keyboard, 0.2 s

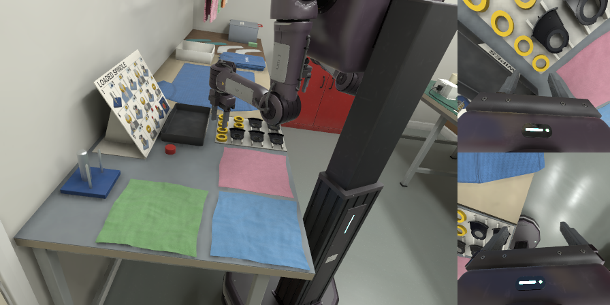R 377 458 1312, 0 100 0, 91 0 42, 110. L 26 523 1025, 0 100 0, 63 0 -78, 62. Base. Camera 606, 7 55 84, 99 -12 0

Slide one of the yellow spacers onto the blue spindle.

L> d13 f3 s4 q3
